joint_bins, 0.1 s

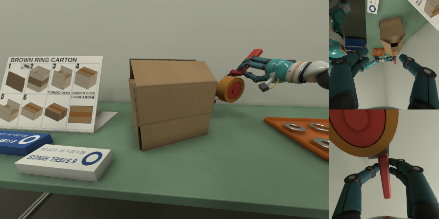R joints 44 82 -53 94 -68 -21 110, 637 -406 213, 97 23 1, -17 68 72, 15, tips 0 -16 144, 12 16 146, -12 16 146. L joints 79 76 -29 87 -54 95 41, 451 238 400, 10 -67 -74, 99 0 13, 70, tips 0 44 145, 12 -43 147, -12 -43 146. Torso joints 488. Base. Head -8 22. Camera 200 -13 233, 92 -13 -38, -14 -99 0

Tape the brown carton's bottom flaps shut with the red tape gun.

129 130 129 129 132 130 126 1 128 128 128 128 128 128 128 128 128 132 120 122 130 122 122 140 141 128 128 128 128 128 128 128 128 128 128 128 128 128 128 128
